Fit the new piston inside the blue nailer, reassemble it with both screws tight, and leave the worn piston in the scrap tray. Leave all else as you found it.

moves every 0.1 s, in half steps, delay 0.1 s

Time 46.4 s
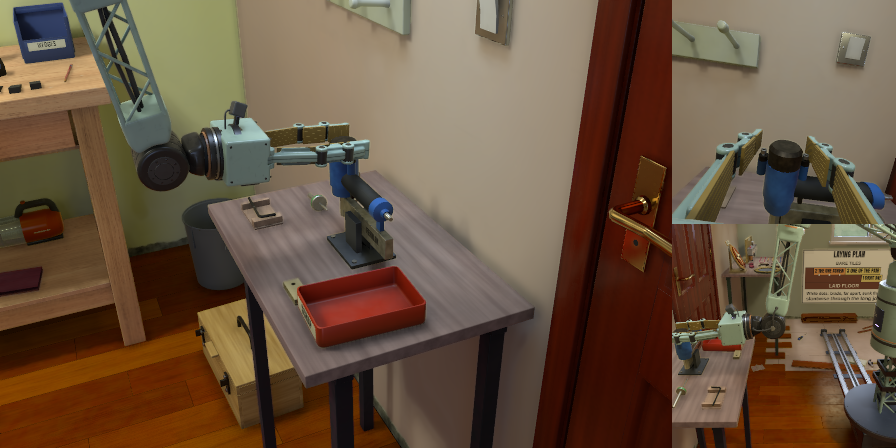C529 R504620546592509538538499408083e405501482

R479494467
R451494471
R451494488
R479500513
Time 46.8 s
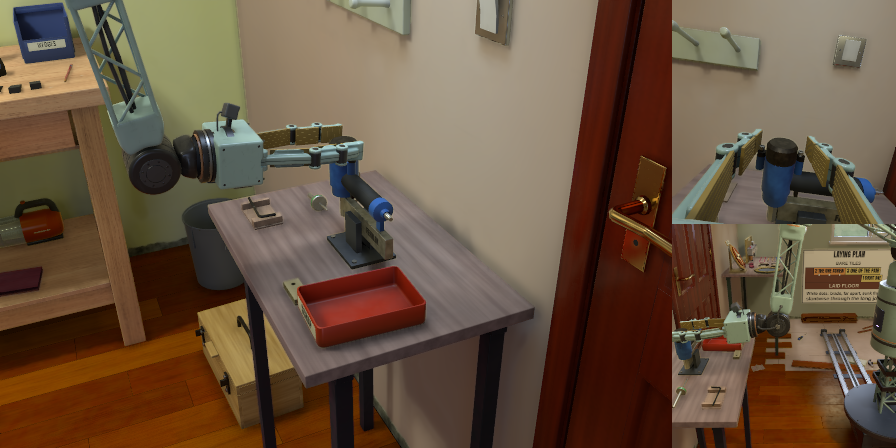C529 R497618542592509539539500408083e403497482

R520506530
R549506529
R547504513
R524500490
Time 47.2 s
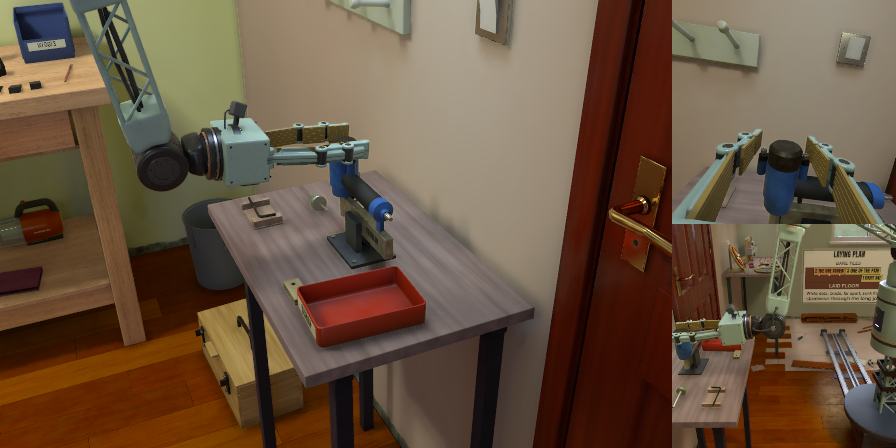C529 R504620546592509538538499408083e405500482

R494496478
R476498479
R464496478
R465496481
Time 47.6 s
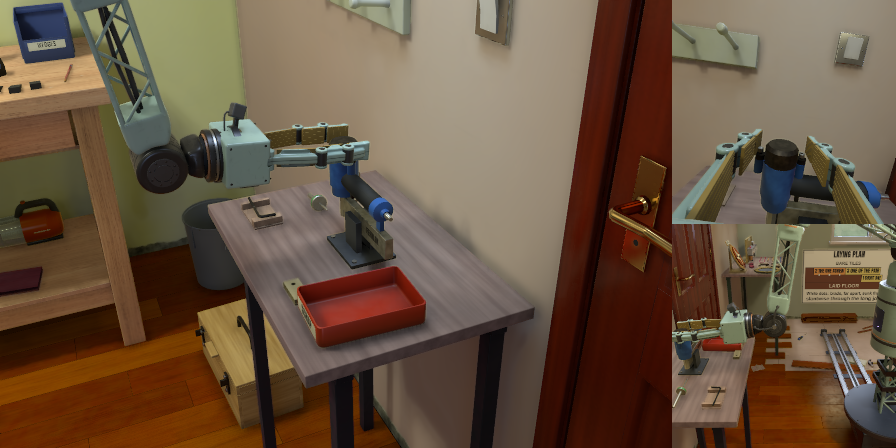C529 R500619543592509539539500408083e404498482

R474498496
R486500512
R509502521
R526504520
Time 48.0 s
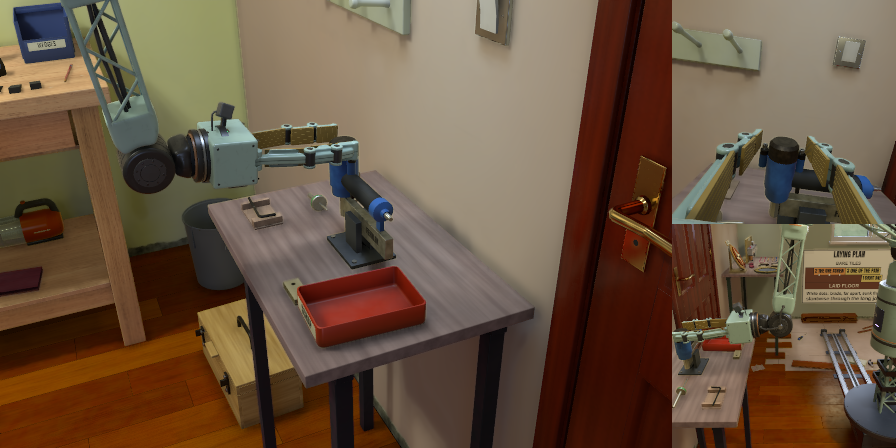C529 R498619543592509539539500408083e402498483

R537504520
R534504516
R525500502
R514500486
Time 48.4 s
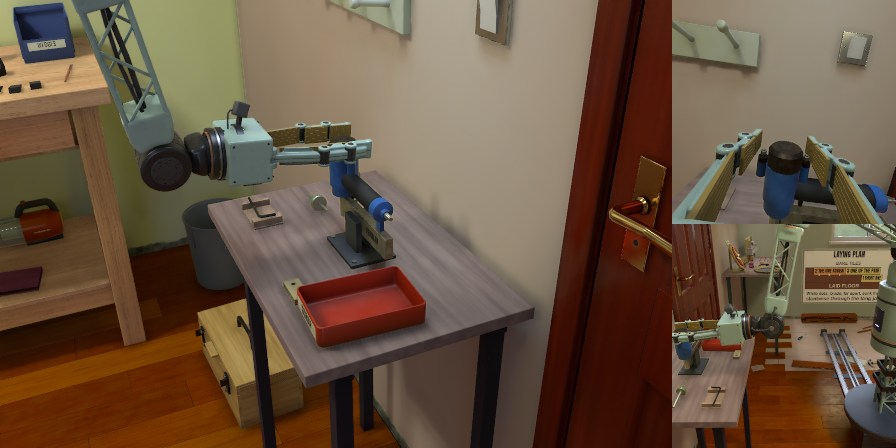C529 R504620546592509539539500408083e406500482

R494498478
R474496480
R463496480
R466496484
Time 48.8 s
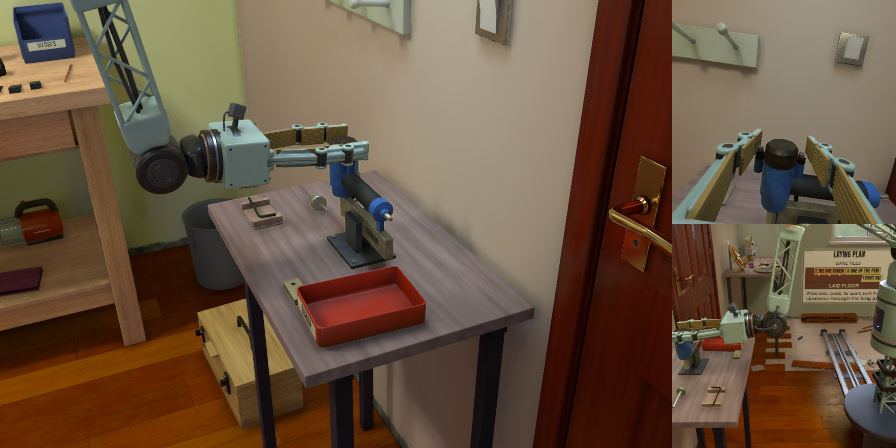C529 R500619542591509539540500408083e404498482

R475500498
R488500512
R509502521
R525504519
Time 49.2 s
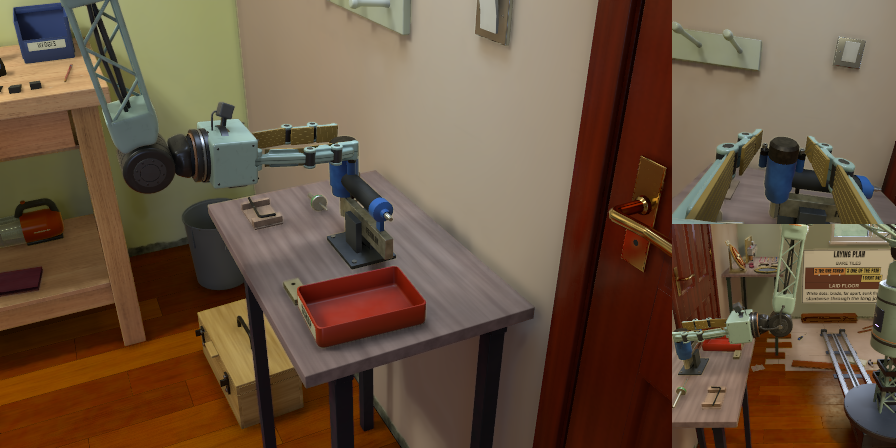C529 R498619543592509539539500408083e402498483

R535504519
R535504519
R525502508
R507500494
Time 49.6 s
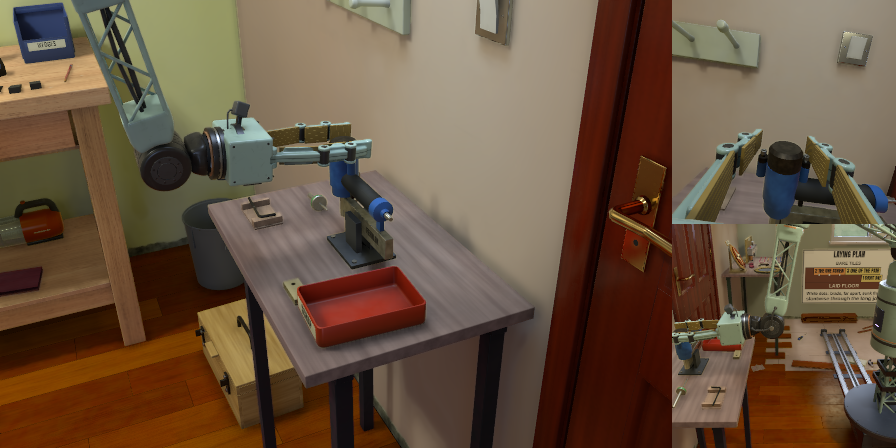C529 R504620546592509538539500408083e406500482

R474496480
R450494475
R458494480
R484498491
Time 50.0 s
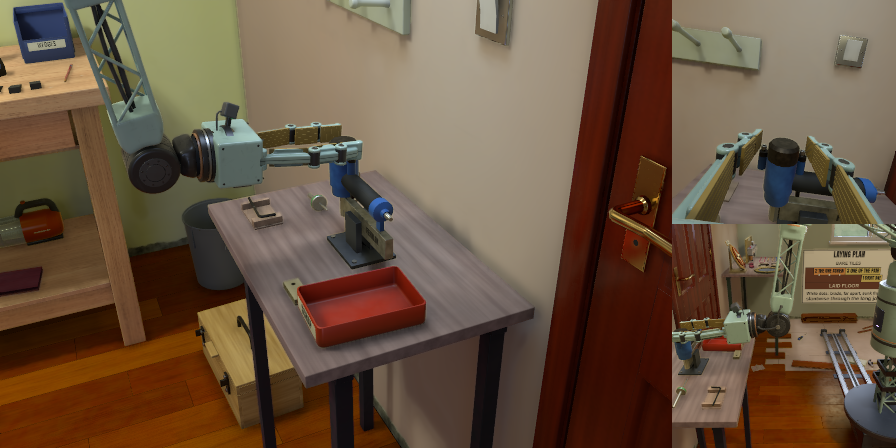C529 R497618542591509540540500408083e403497482

hold
hold
hold
hold
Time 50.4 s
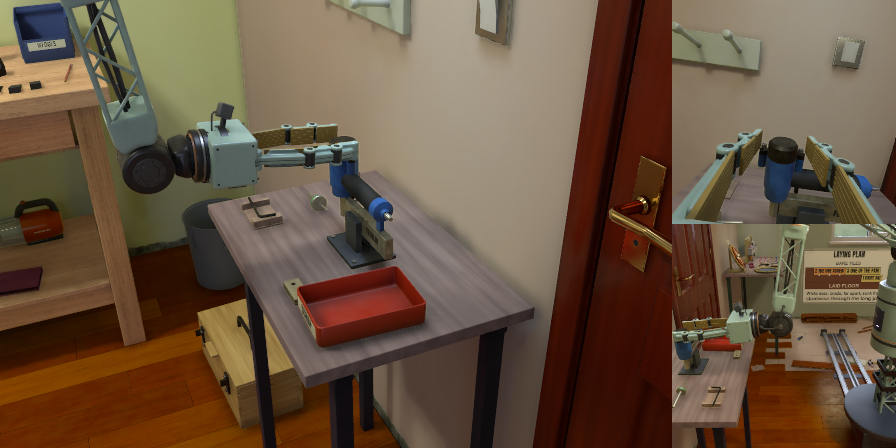C529 R497619542592509539539500408083e403497483

R500498500498500504512
R502496501495500511500
R504494502490500524500
R506492502485498535500
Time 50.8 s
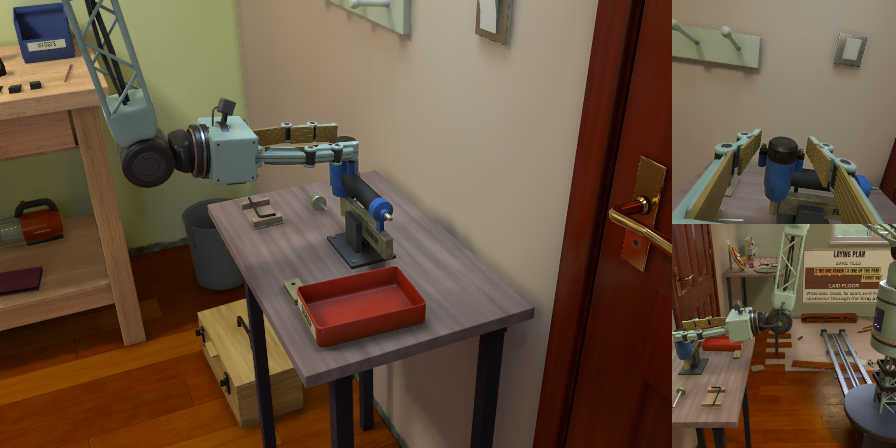C529 R498618542591517539539500408095e402491480

R506492502480498542500
R504496502480496542500
R501502503485496537500
R503506499488498528500
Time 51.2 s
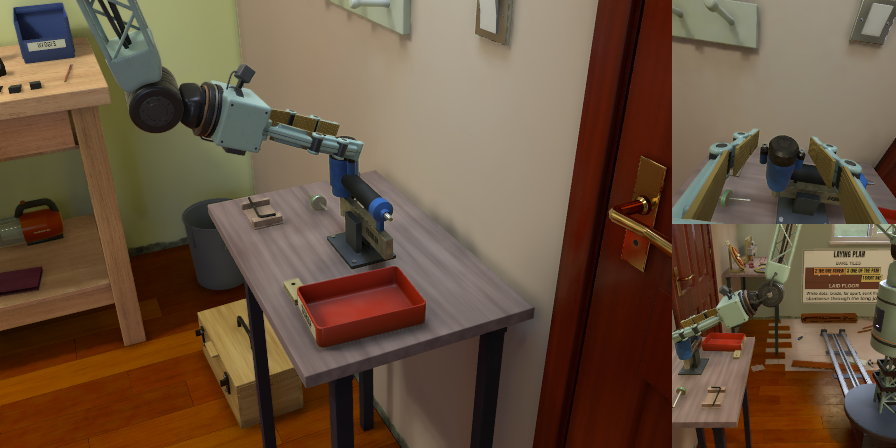C529 R498618543582543536541500409095e400474470

R502508501
R500508500498498506483
hold
hold
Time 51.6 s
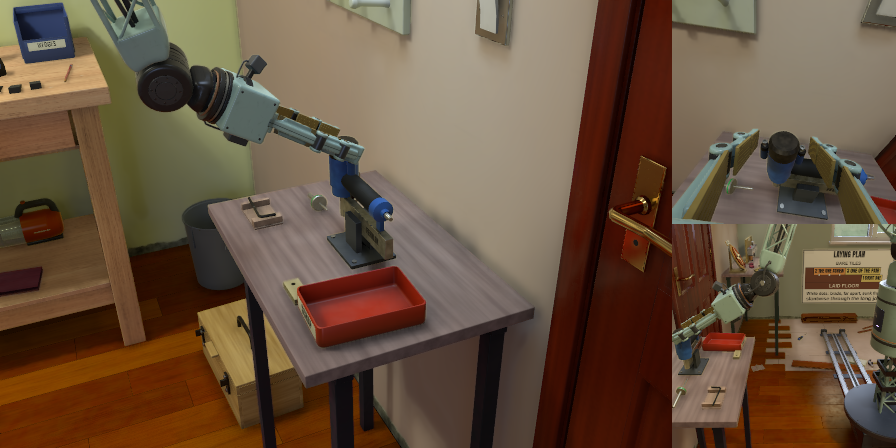C529 R499619543579550536541500409092e400472468

hold
hold
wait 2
R500498500
R500496500
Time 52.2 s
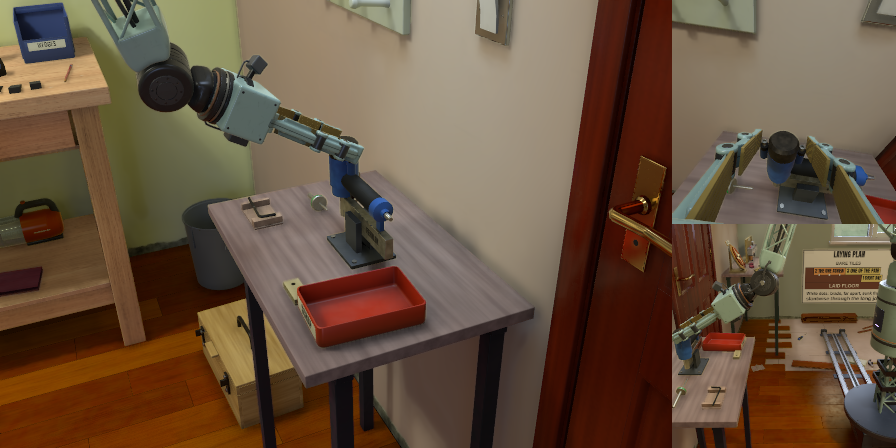C529 R499619543579550536541500409084e401472468

R500494500
R500494500
R500494500
R500494500
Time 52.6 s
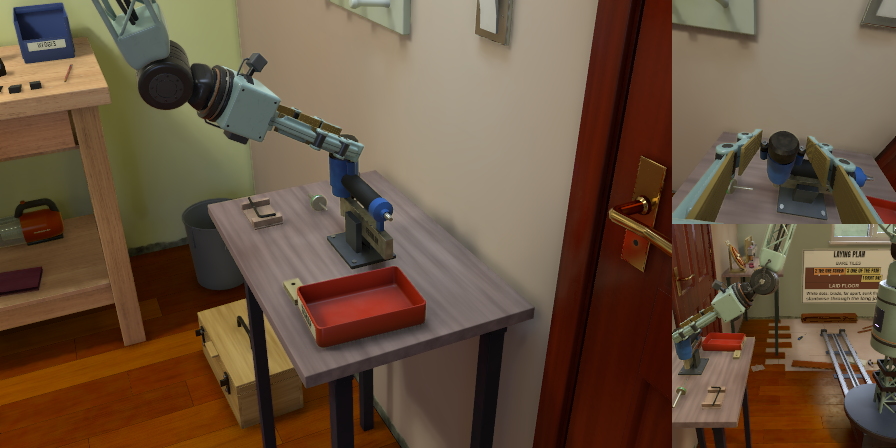C529 R499618543579550536541500409084e400471468

R500494500
R500492500
hold
R500496500
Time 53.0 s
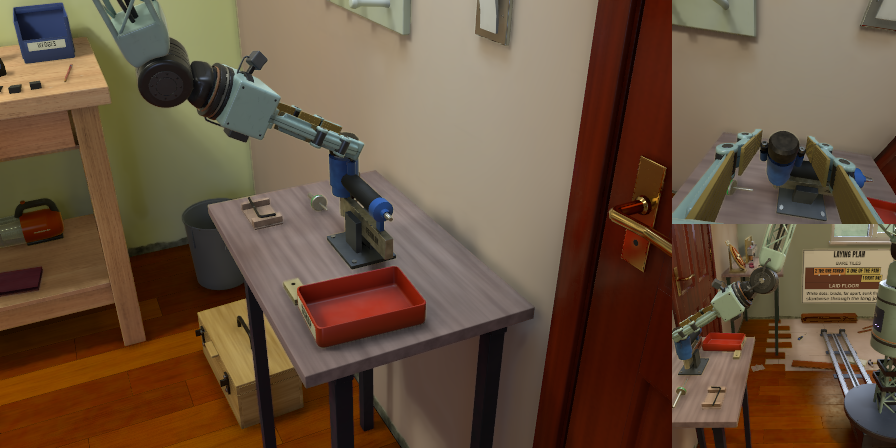C529 R499617543579550536541500409084e400471467

R500498500
hold
R500498500
R500498500
R500496500
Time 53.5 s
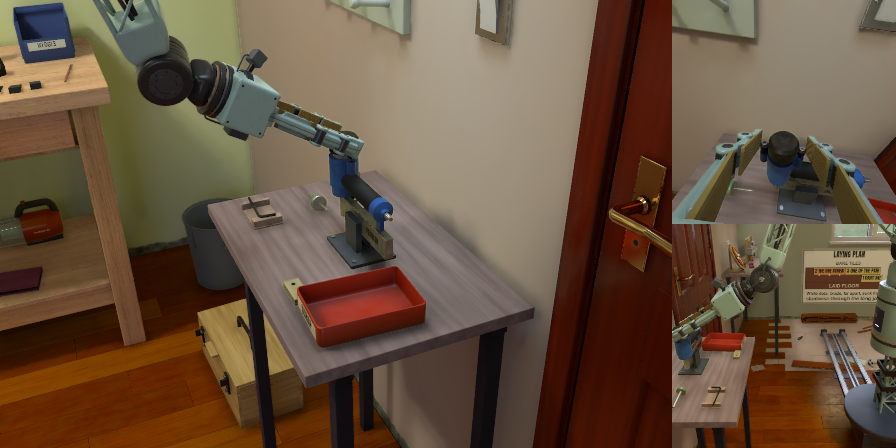C529 R499616543579550536541500409084e400470467

R500496500
R500496500
R500496500
R500496500
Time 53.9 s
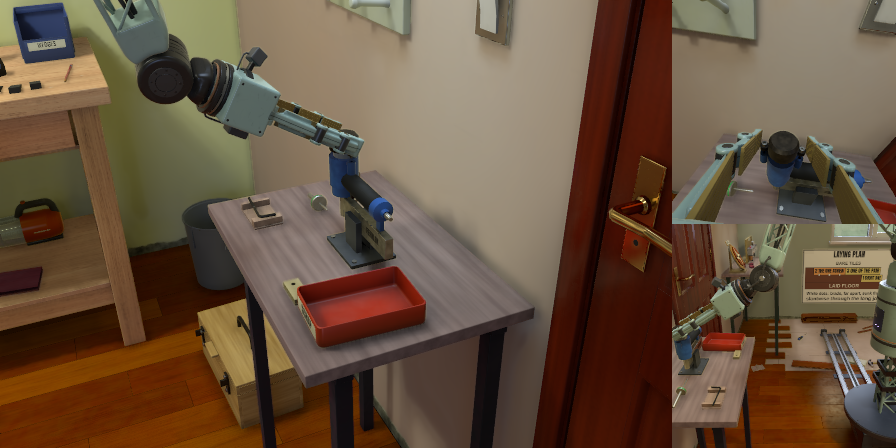C529 R499616543579550536541500409084e400470467

R500496500
R500496500
R498496499
R498496499
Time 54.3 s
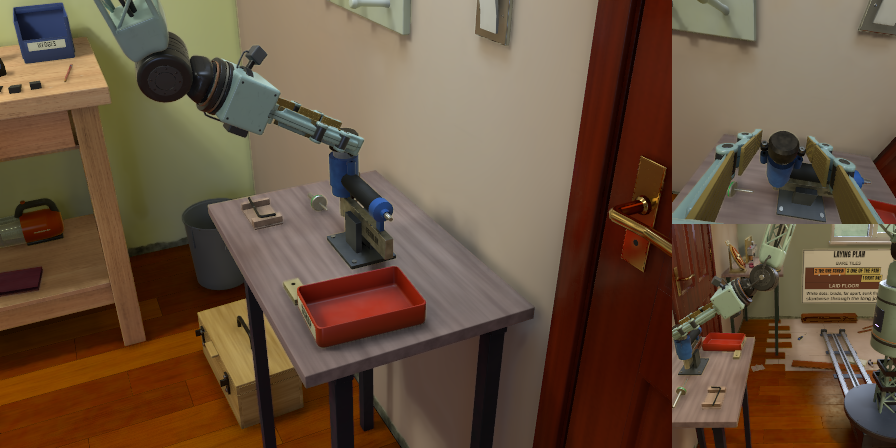C529 R499615543579550536541500409084e399469467

R500496500
R500496500
R500496500
R500494500
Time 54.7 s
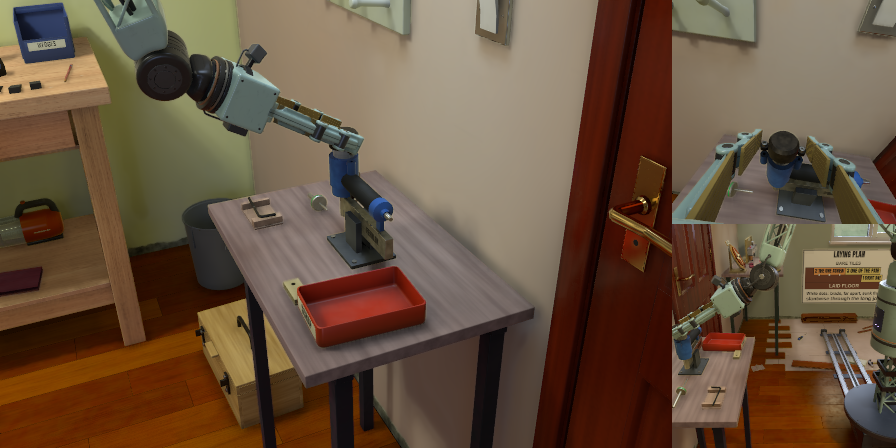C529 R499614543579550536541500409084e399469466

R500494500
hold
hold
hold
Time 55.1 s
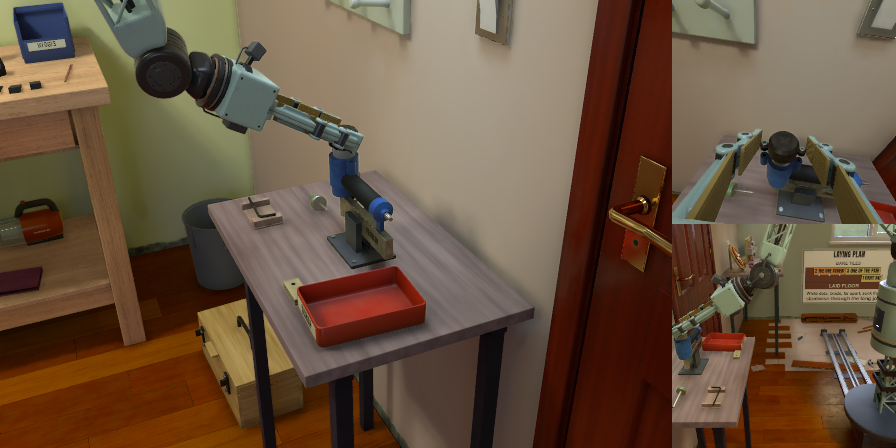C529 R499614543579550536541500409084e399468466

hold
R497494497
R489488489
R471484471
R455486453
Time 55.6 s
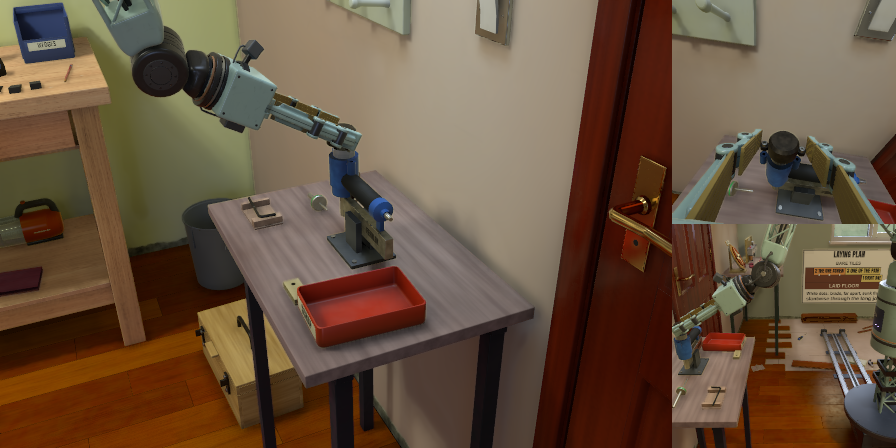C529 R496612540579550536542500409084e397465465

R446504438
R447528435
R463562443
R480588455
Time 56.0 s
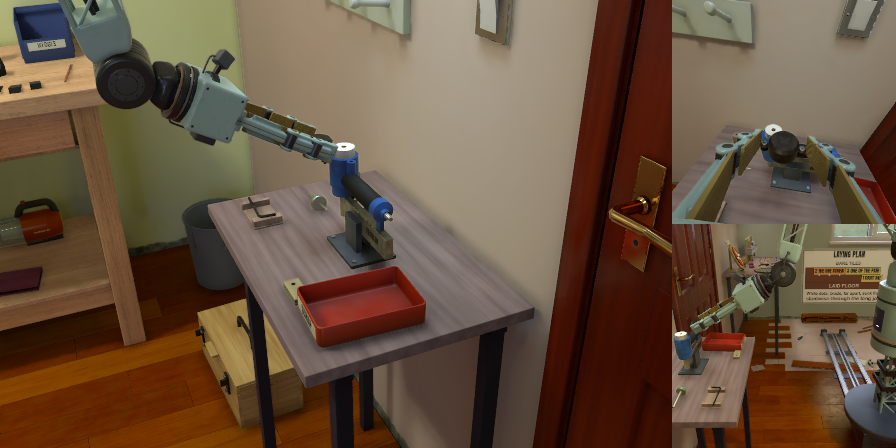C529 R485616527579549537542500409084e396463464

R494608463
R497612466
R497612466
R498608469
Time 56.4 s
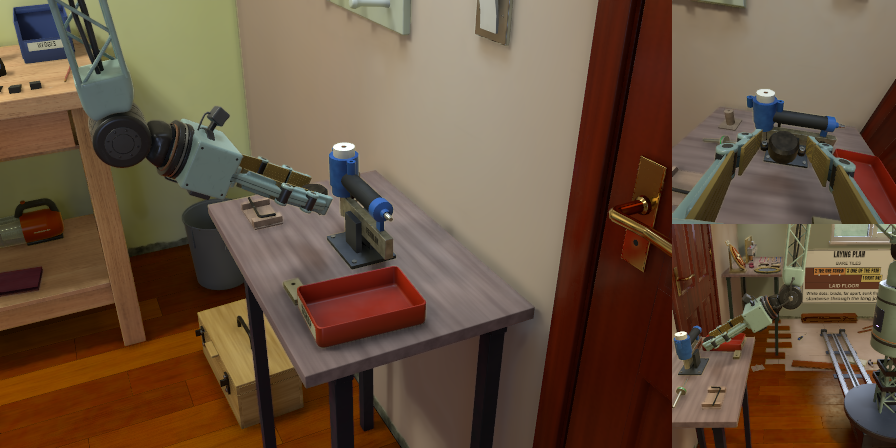C529 R484639520579549536541500409084e405481472

R497598475
R499584482
R499560491
R499542497
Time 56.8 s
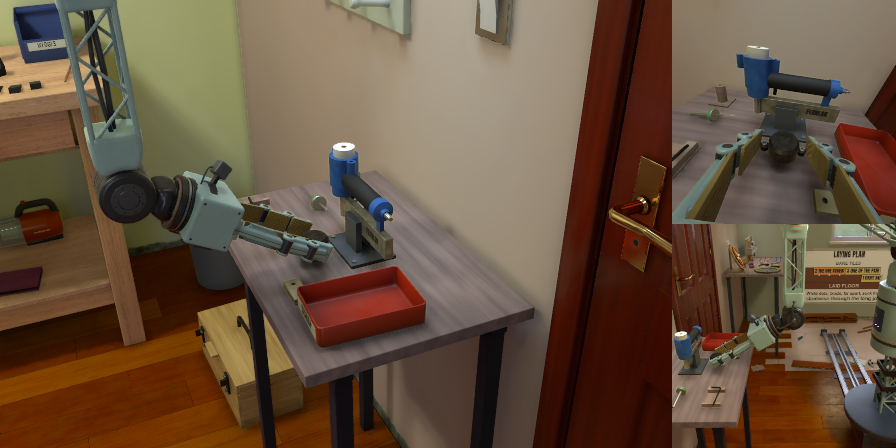C529 R484657516579549536542500409084e411498477

R500524500
R500510500500500500511
hold
R498500499
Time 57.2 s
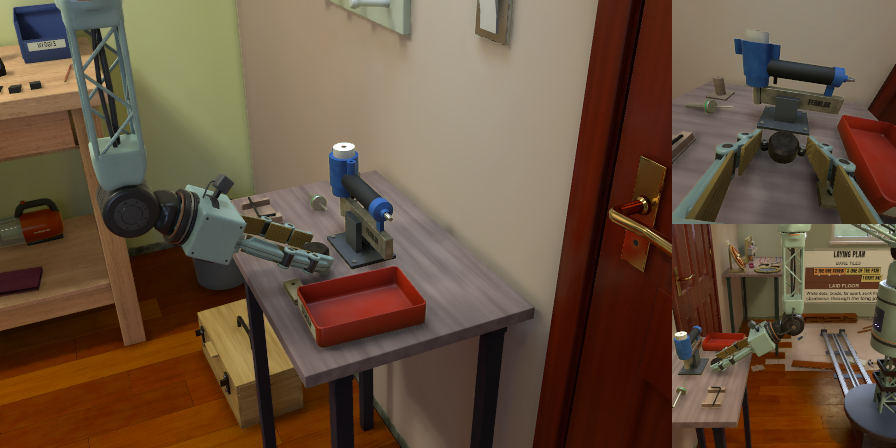C529 R484660516579549536541500409085e411501478

hold
hold
hold
R498490499
R496474498499502502500
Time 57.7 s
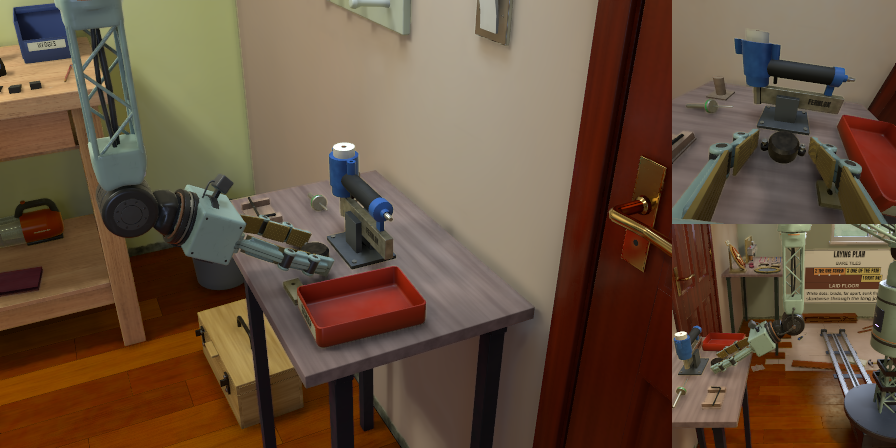C529 R484660516579549536541500409095e411500478

R495448502499504502500
R496428509499508502500
R500414520498512504500
R506404528498518504460
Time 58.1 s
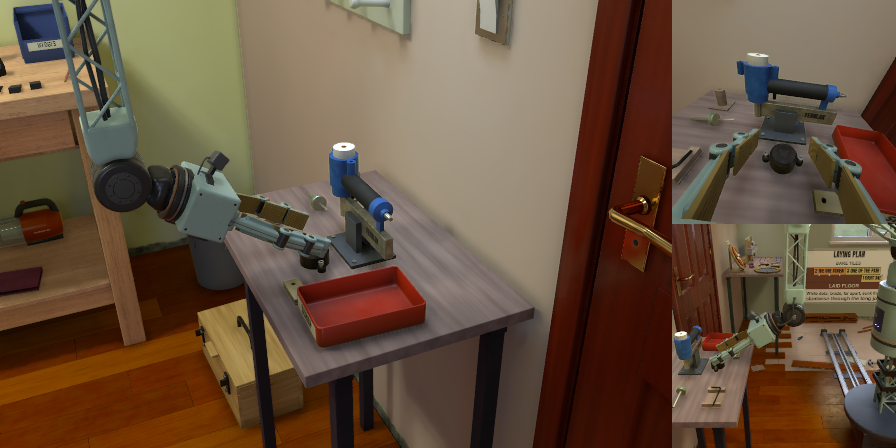C529 R483646518580550532537500407095e405487475

R507398535498520504460
R506398537498522506460
R512402540498522506465
R515410543498522504500
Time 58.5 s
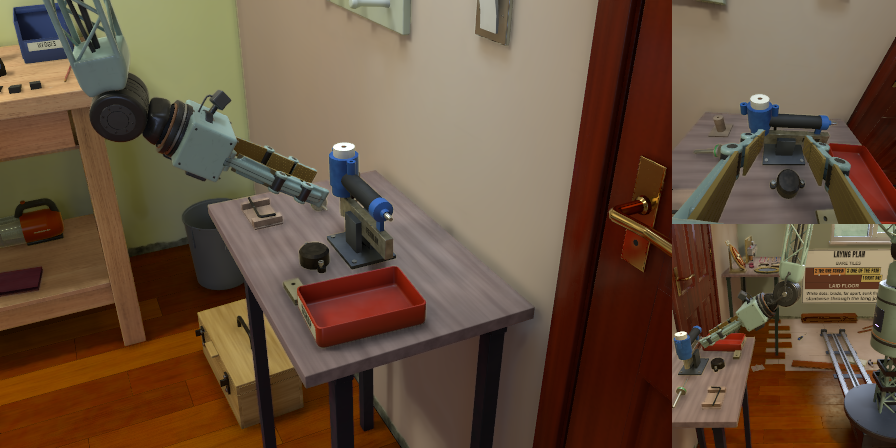C529 R485625525582554520523500403060e393470472

R524428551498522504500
R533446557498522504500
R538468559499520502500
R539484557501518503500
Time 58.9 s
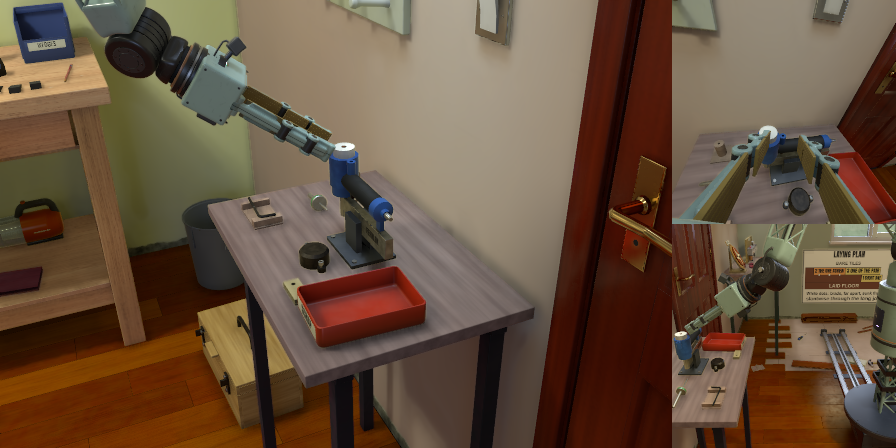C529 R492613537582557506508500400054e388468473

R532490544502512501500
R521494528500506500500
R508496512501502498500
hold
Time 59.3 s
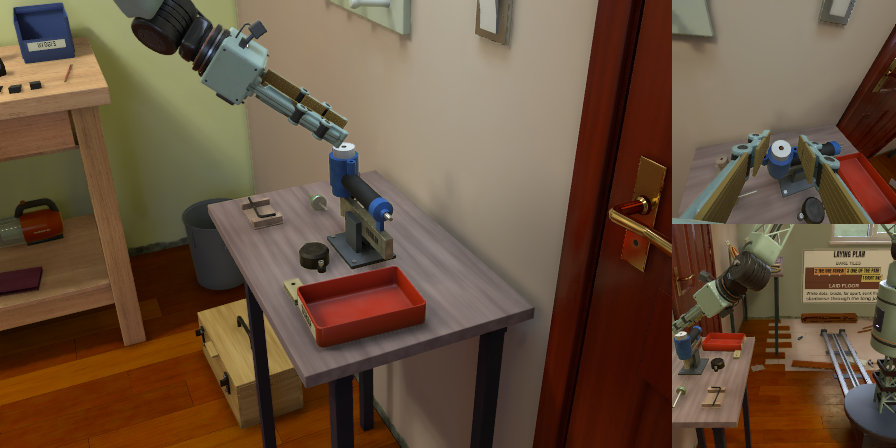C529 R496611544581558500500499400054e389473476

hold
hold
hold
R501502498
